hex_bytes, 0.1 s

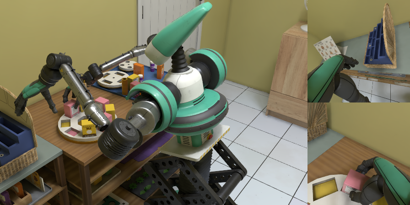R -393 907 1473, -18 94 -29, -85 0 53, 44, tips 15 17 125, 24 76 126, 6 76 125, -10 43 56, -22 42 51. L -398 665 1039, 1 100 -1, 100 -1 -2, 96, tips 15 12 123, 21 -106 124, 4 -106 125, -13 -107 122, -28 -104 102. Base. Camera 1753, 1 52 86, 100 -2 0

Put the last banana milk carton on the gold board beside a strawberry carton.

80080080080080080078380080E8008008008008008008008008007F3800800800800800800800800800000800800800800800800800800800800800800800800800800800800
